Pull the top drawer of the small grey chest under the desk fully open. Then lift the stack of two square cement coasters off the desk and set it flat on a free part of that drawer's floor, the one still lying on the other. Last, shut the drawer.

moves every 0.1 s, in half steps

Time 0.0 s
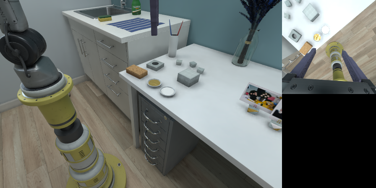C539 R511535372506600504488505401080e439452358

hold
R498506500500502498500
R496518499501504496496
R489536499502508491500
R485554498503514487494
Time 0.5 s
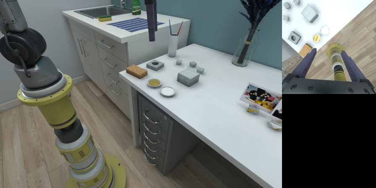C539 R510540372511599505484506402071e437452358

R479576497503518481500
R475596498504524476495
R470608497508526475500
R468612496510526475494
R468614496512528474500
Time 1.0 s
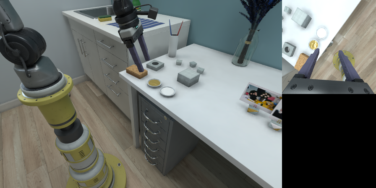C539 R502568371533594506464519409059e433454358

R469614499515526476495
R473614498516524480500
R477614499516524482495
R482616500517524484500
R486618501517524487494
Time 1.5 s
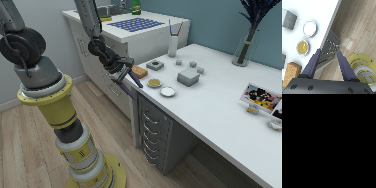C539 R495601371550586510449539423044e451471362

R493616506518522491500
R498614509519518493495
R503608514522514497500
R507600521525508500490
R515590527527504502500
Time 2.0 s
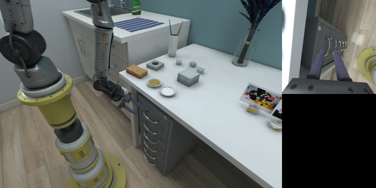C539 R495630375554582520441554441028e471504364

R518580531530498503500
R517568529528496503500
R516554525522496505500
R513538519516496504500
R507524513511496503500
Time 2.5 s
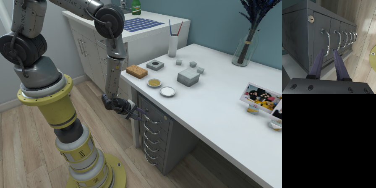C539 R499646382550577539440563451028e479524359

R503512505
R502504501502500500500
hold
hold
R502502501
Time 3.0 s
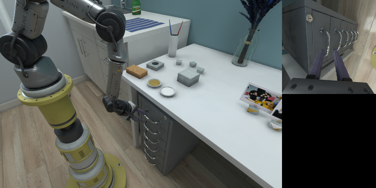C539 R500647382550577540440564452028e480527357

R507508504
R516516508
R526526514
R529534518
R530538521
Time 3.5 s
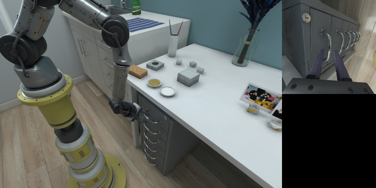C539 R506653386550577540440564452028e482532361

R528540520
R523534517
R515522513500500500472
R508512506
hold
